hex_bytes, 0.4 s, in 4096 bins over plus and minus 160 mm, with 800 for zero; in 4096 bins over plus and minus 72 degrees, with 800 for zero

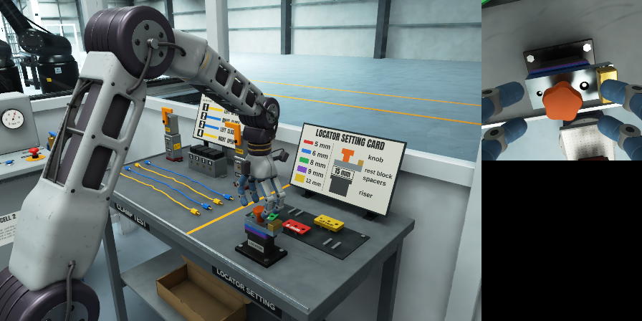R 38 447 872, 0 100 0, 57 0 -82, 65, tips 18 -40 142, 18 41 142, -18 41 142, -18 -41 142. Base. Camera 588, -1 34 94, 100 3 0

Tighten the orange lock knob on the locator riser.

7FF8024CD8008008007A98007F580C800800800800800800800800800800800800
